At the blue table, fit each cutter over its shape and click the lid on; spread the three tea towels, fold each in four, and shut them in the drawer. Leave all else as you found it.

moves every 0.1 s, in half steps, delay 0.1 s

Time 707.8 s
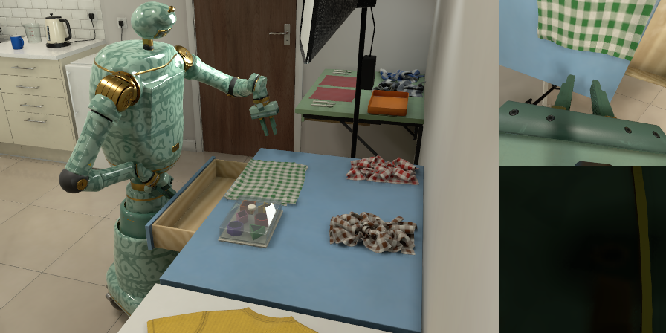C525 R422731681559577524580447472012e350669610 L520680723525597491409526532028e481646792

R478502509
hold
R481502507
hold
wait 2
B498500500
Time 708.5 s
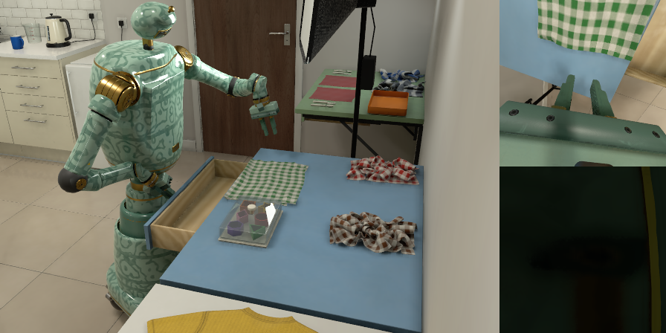C525 R421731681559577524581448472012e349669610 L520680723525597491409526532028e481646792

B495500500
B492500500
B490500500
B488500500
B487500500
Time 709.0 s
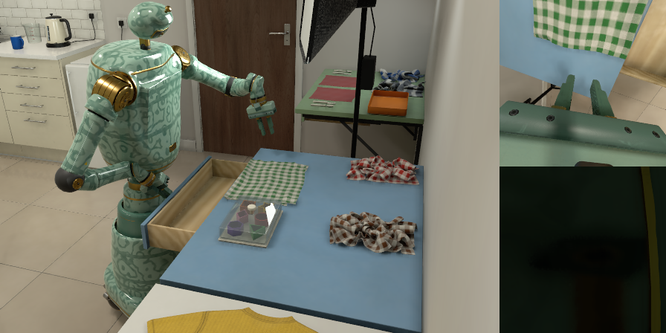C525 R417731682559577524581448472012e346669611 L516680724525597491409526532028e478646793

B486500500
B486500500
B486500500
B487500500
B488500500
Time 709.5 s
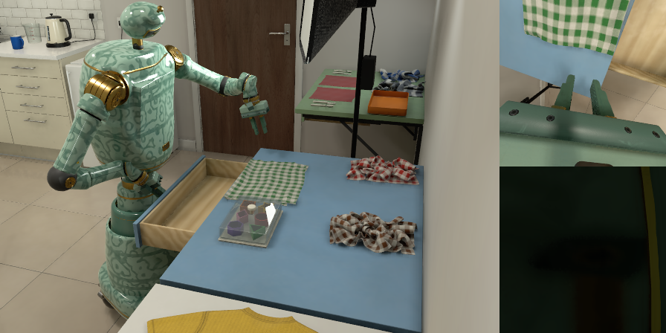C525 R410731685559577524581448472012e339669614 L509680727525597491409526532028e471646795

B490500500
B493500500
B495500500
hold
hold
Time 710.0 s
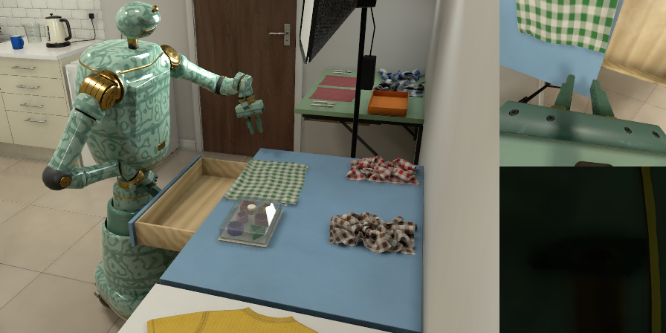C525 R406731686559577524581448472012e334669615 L505680728525597491409526532028e466646797

hold
R498500501500500500500
hold
hold
hold
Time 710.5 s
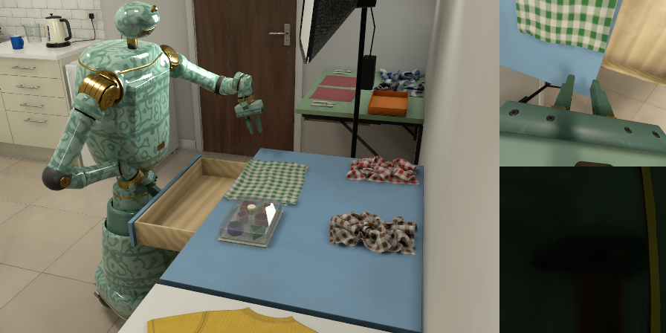C525 R406731686558577524581448473012e334669615 L505679728525596491409526532028e466646797

R498500501500502500518
hold
hold
hold
hold
hold
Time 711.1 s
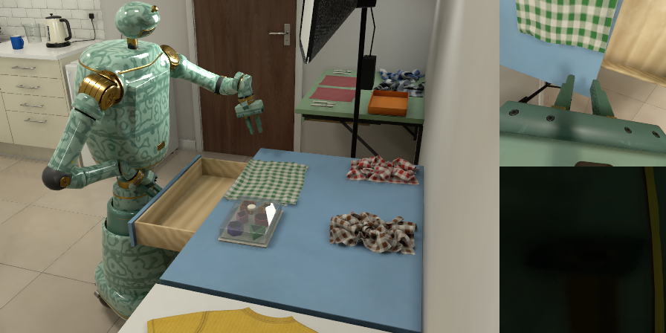C525 R406731686559578524581448472030e334669616 L505679728525596491409526532028e466646797

R498498496501500502500
R497496495503500505500
R495492489505500511500
R492490484507498514500
R488488481509498518500
R487484479510498520500
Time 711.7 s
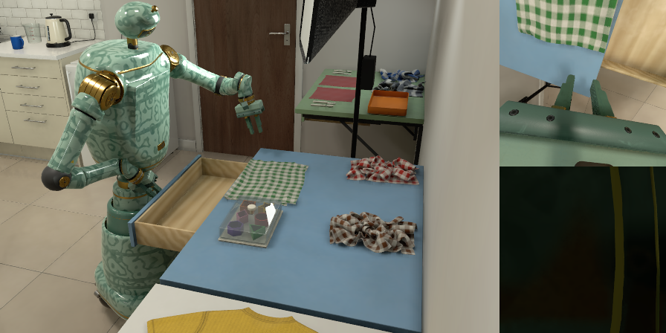C525 R405729684553581527584455470030e335668612 L505679728525596491409526532028e466646797

R486482480511498521500
R486482480513498521500
R489474479513498518500
R492466479515498517497
R492462479517498516500
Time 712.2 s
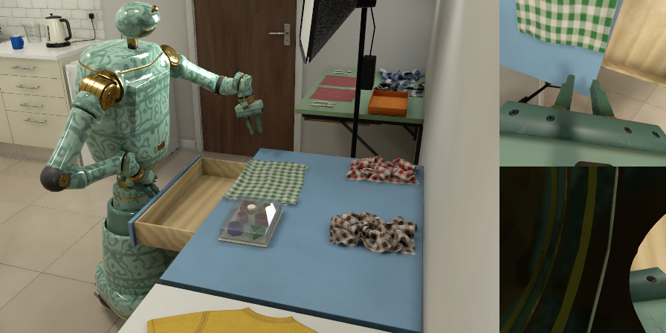C525 R401724678537585537591474468030e340663600 L505679728525596491409526532028e466646797

R494460479517498516500
R495460478515498517500
R496462479515498517500
R503466479513500518500
R512470480507500519500
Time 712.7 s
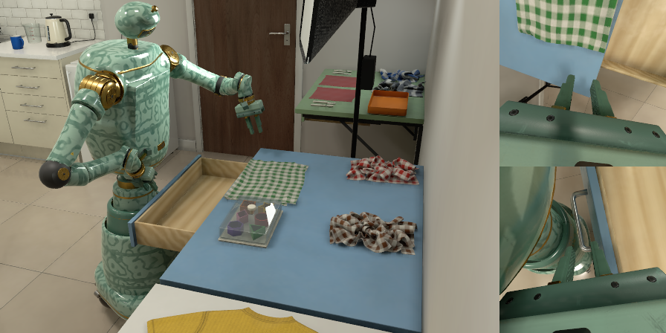C525 R400714673524584549594492467027e346652587 L505679728525596491409526532028e466646797

R522478482499502521500
R532484484496504522500
R537484484493504521500
R537484484491502522500
R535486485491502522500
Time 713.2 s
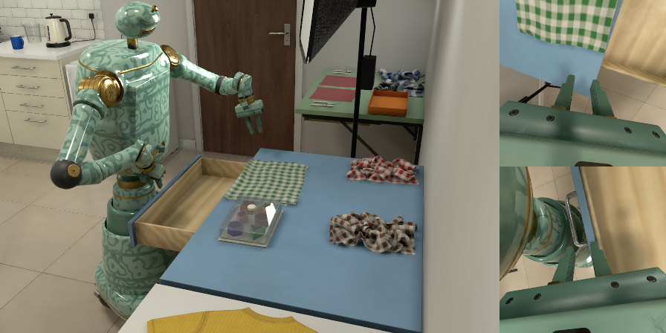C525 R407707667508586550592512464027e357652583 L505679728525596491409526532028e466646797

R537484488492504520500
R543482496489510514500
R550482506487514506500
R554482513486516503500
R555482515485518501500
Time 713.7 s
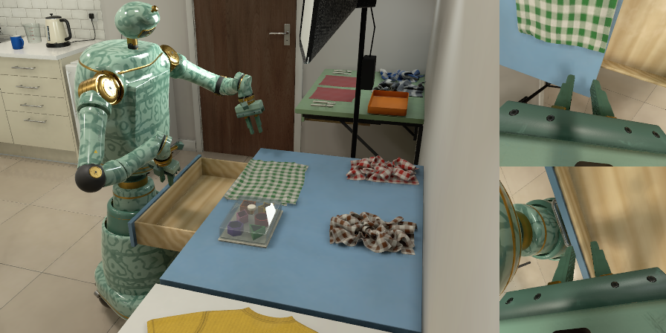C525 R419703665498591542586523455027e375657586 L505679728525596491409526532028e466646797

R555482517485518501500
R554482518485518501503
R555480517485518501500
R555480517485518501500
R553480516484518499500
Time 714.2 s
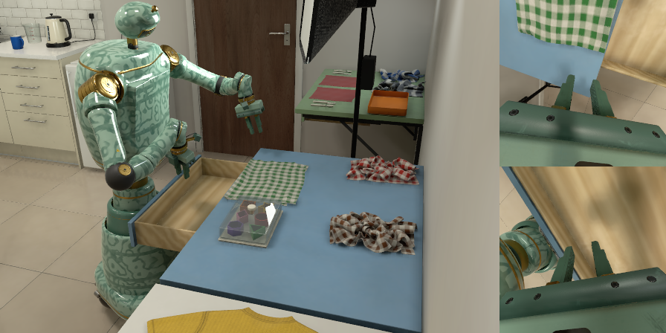C525 R434697670502596528577516438030e396659593 L505679728525596491409526532028e466646797

R553480516484516499500
R545484513487514500500e558486531
R534488510491512500500
R523490506496508500500
R513494504497504499500
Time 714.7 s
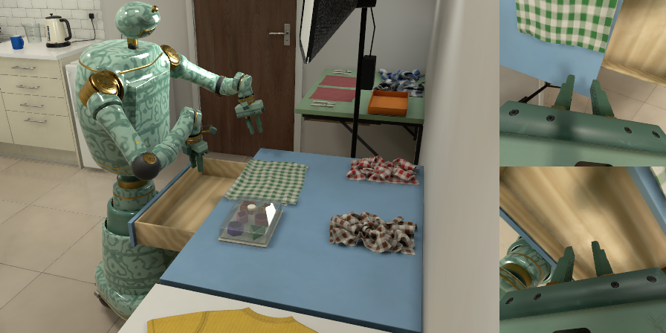C525 R447693673505599515567508426030e413655602 L505680728525597491409526532028e466646797

R506496504497502499500
hold
hold
R497500499
B500500499
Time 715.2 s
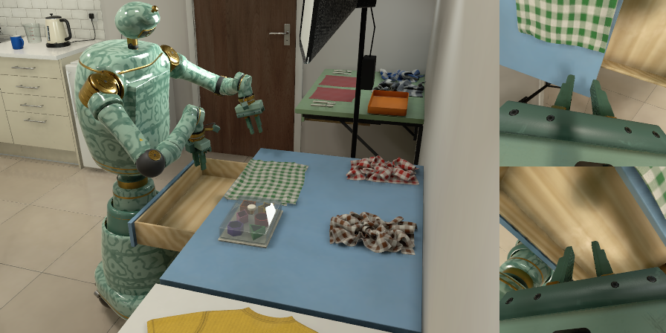C525 R449692674505599513565507425030e416653603 L505679728525596491409526532028e466646797

B502499489
B506496472
B510493455
B512492446
B512492446
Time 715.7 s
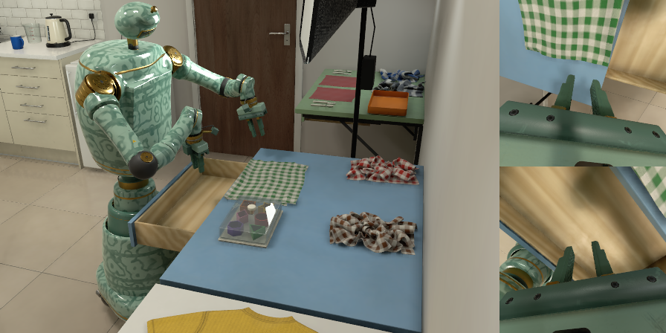C525 R448692666506599512559506420030e409653597 L507679716524596489412526539028e474646787

B510493454
B507496469
B503499487
hold
hold
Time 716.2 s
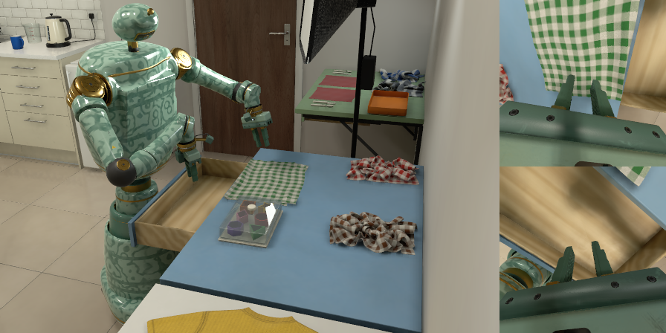C525 R444692651508599512547507412030e396653589 L510679691522597487418526551028e488646768

hold
hold
hold
hold
R503500503500502500500 L502500499500502500500
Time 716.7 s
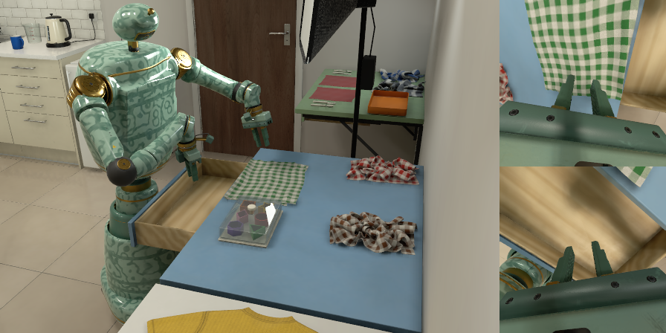C525 R444692651508599512548507412030e397653589 L510679692522597486418526551028e488646768

R508500504500504500500 L505502493503506500500
R516498510498508501500 L511504488504512502500
R523498515497510503500 L517506483506518501500
R531498519497512503500 L522508479507522502500
R532498520497514503500 L524508478507524502500
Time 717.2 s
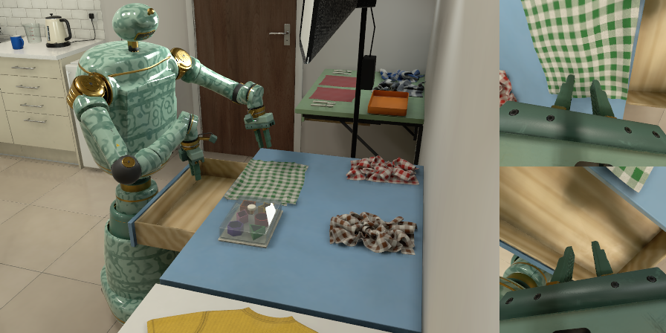C525 R448692653507599510543506410030e401653591 L513680690520597487422524558028e488647765

R535498521496516501500 L525508477508526501500
R535498521497516500500 L525508477508526501500
R535498521498516501500 L525508477510524502500
R535500521497516503500e529498533 L525508477510524502500
R535500521496514501500 L524508475507526502500
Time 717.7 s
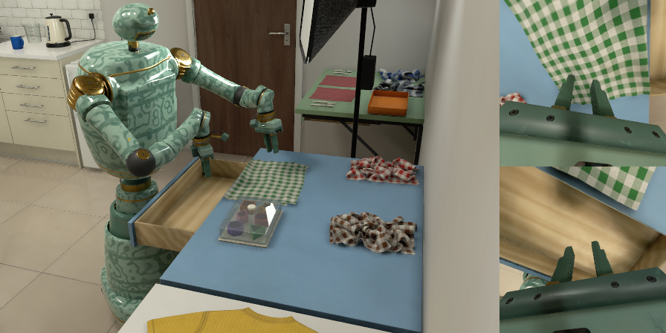C525 R457692659506600506529504404030e411650599 L520683683515598491438516577028e491647754

R533498522497514500500 L525508477507526502500
R534496519497516500500 L525508477508524501500
R534498519497516503500 L524510478508524501500
R535500521497516503500 L524510478506526501500
R533498522496516501500 L520512481506526501500
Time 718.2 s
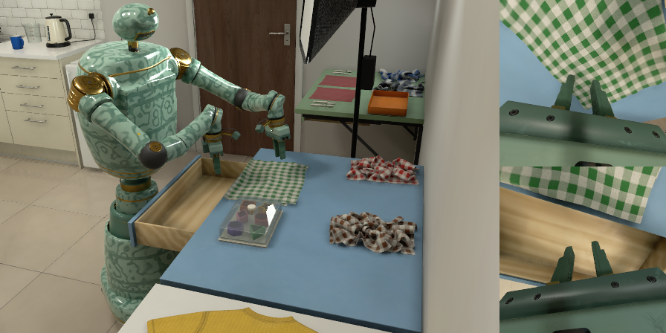C525 R467692664505600502514501401030e419648608 L527686677510599496458508591028e492647743

R532500520497514500500 L516514482503526500500
R534502519498514501500 L515514483503526500503
R534504516498516501500 L513516484503526500500
R532506518500516500500 L511516486503526500500
R531508516502516499500 L513516487503526500500
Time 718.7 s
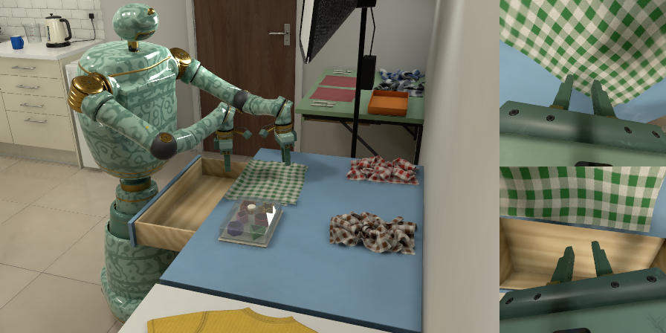C525 R477693670503600499500499400030e426644618 L532691672508600497482504598031e491646735

R533510515502516499500 L513516484503526500500
R533512515500516500500 L513516484503526500500
R530512514500516500503 L511518486503526500500
R531512513502516499500 L511518486503526500500
R531512513502516499500 L511516486502526499500
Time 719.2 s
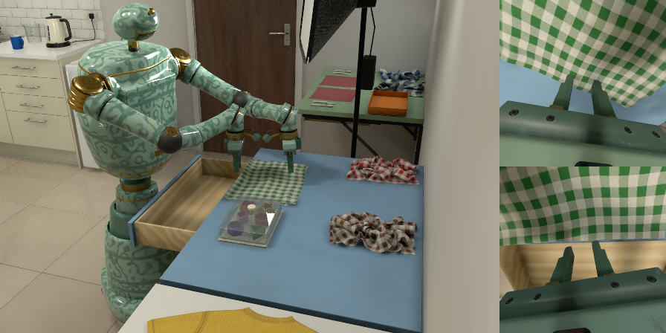C525 R486696674502600499484499401033e429643628 L535696668506600498508502600031e491645728

R526510513500512500500 L510512487502522499500
R520506509500510500500 L508510491503518500500
R513504507502508499500 L505506493500512500500
R508502504 L502502496500506500500
hold
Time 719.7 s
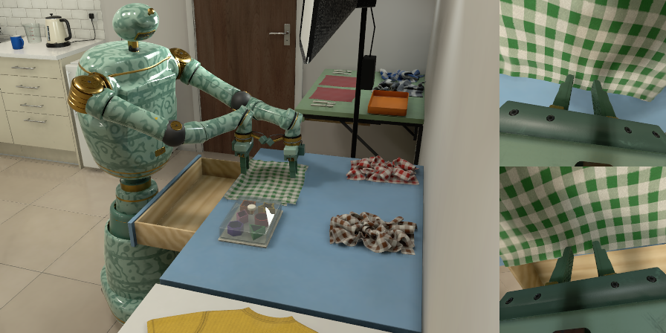C525 R492699676501600499473500404033e431641636 L538699664505600498526500596031e490643722

L500500500
hold
hold
R498502501
R498504501 L500504500
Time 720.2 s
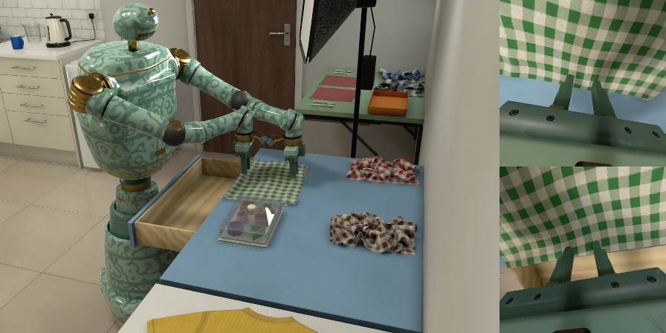C525 R493699676502600500473500404033e432641636 L538700664505600499527500596031e490643721

R500508500 L500510500
R499514498 L498514501
R497518500 L498516501
R499518498 L501518502
R500516500 L501516502
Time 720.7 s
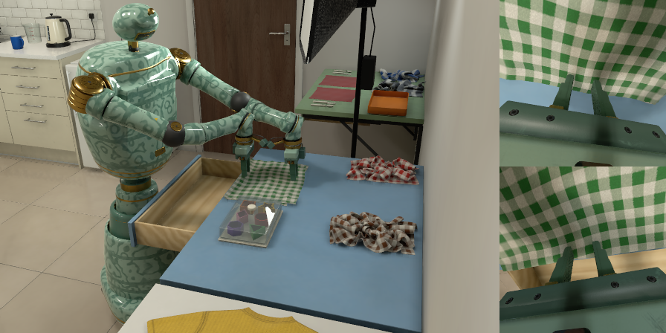C525 R492702676502600500473500404033e431642637 L538703665505600499527500596031e490643721

R500514500 L500512500
R497508500 L500508500
R497504500500502500497 L501504502
R500502500500502500509
R500500500500500500500
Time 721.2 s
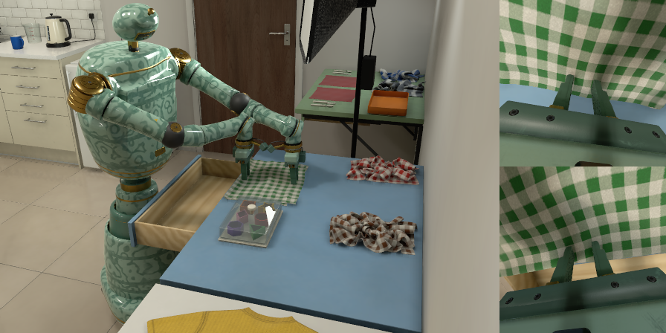C525 R492705676502600500473500404030e430643638 L539706665505600499527500596031e489644720

hold
hold
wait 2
L498500501
R498502501 L497504500
R498504501500500500496 L499506498500500500497
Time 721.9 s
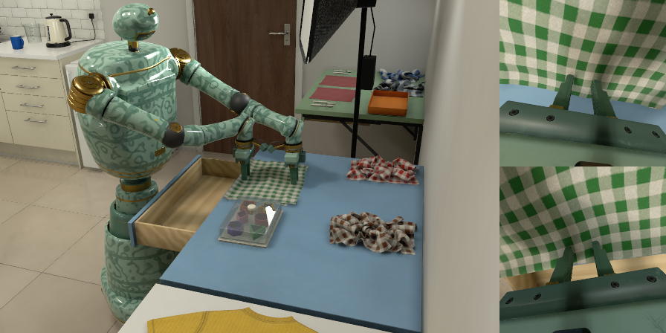C525 R493706676502600500473500404032e430643638 L539706665505600499527500596031e489644720

R500506500 L500506500
R500506500 L500504500
R498504501 L498506501
R500504500
R500506500
hold
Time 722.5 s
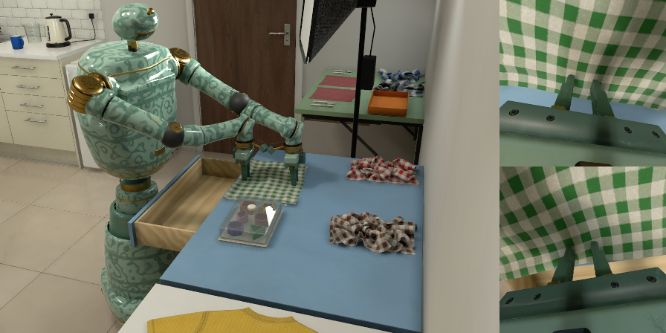C525 R493707676502600499473500404028e430643639 L539707665505600499527500596028e489644719

hold
R500504500
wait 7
R500506500
hold
L498508501
R500504500
L498506501
hold
hold
R500506500
hold
hold
R500504500
hold
hold
hold
R500506500
hold
hold
R500504500 L498508501
hold
L498506501
R500506500
hold
hold
hold
R500504500
hold
L498508501
hold
R500506500 L498506501
hold
hold
hold
hold
R500504500
R500504500500500500495 L498508501500500500495
hold
R499506498 L498506501
hold
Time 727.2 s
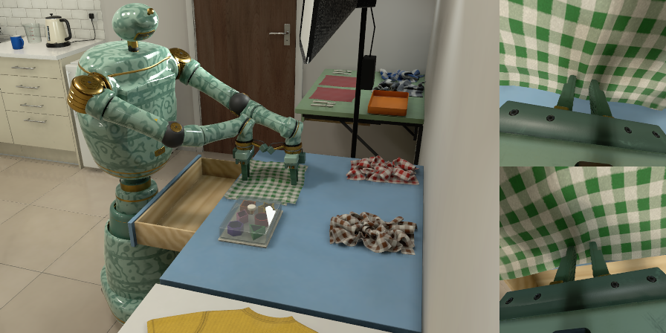C525 R493707676501600499473500404023e430643639 L539707665505600498527500596023e489644719

R499506498500500500495 L498506501500500500495
hold
hold
R499504498
R499504498500500500495 L500508500500500500496
R500506500 L500506500
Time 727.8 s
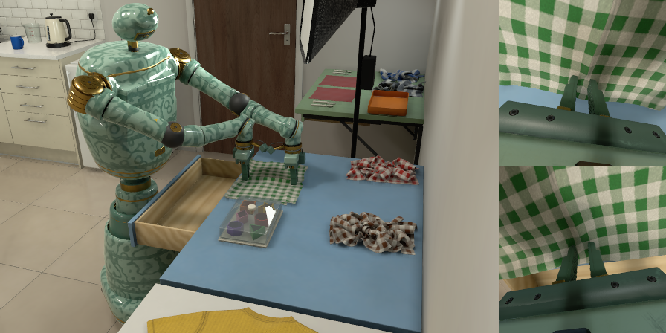C525 R492707676502600500473500404019e430643639 L539707665505600498527500596018e489644719

L498506501500500500497
hold
R499506498500500500496 L498506501501500502497
hold
R499504498500500500497
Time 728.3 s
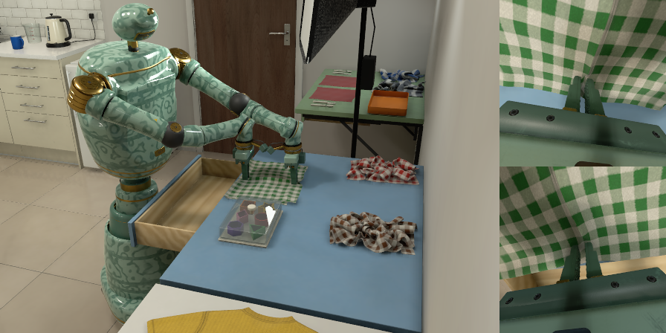C525 R492707676502600500473500404011e430644639 L539707665505600499528500596009e489644719

hold
R500506497500500500497 L498506501500500500497
hold
R500506497498502501507 L500508503500500500505
hold
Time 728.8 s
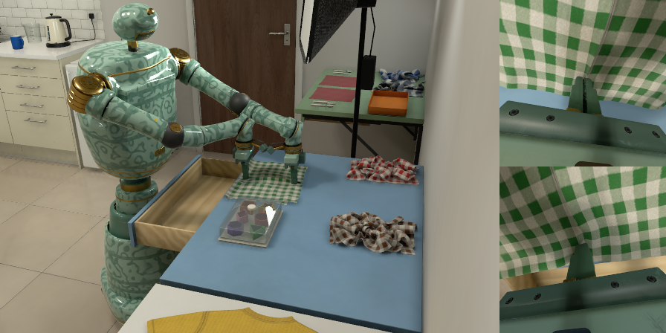C525 R492707676502600500473500404000e430644638 L539707665505600499528500596003e489644719

R499504498500500500500 L498506501
hold
R500506497500500500495 L498506501500500500495
hold
hold
